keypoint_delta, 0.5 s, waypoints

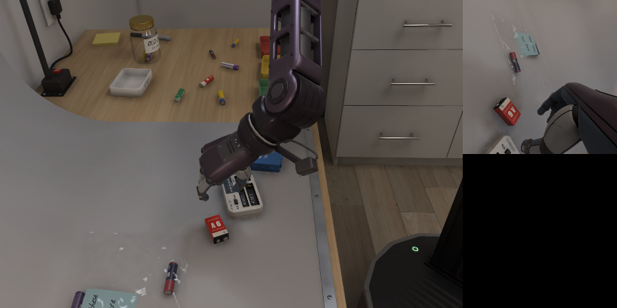R -33 476 506, -11 94 31, -94 0 -35, 26, tips 13 12 104, 12 66 105, 5 37 63, -8 34 55, -18 33 50. Camera 547, -2 62 78, 100 4 0

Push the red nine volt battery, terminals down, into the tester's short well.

R466504552559502356551501352t500500500i500500500m500500500r500500500l500500500
